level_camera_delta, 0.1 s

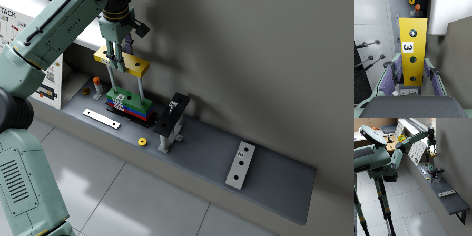R -141 528 568, -3 100 5, 44 -3 90, 50. Base. Camera 806, 2 83 56, 100 -2 0

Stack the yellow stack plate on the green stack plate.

R500504500500500501489 B500500500
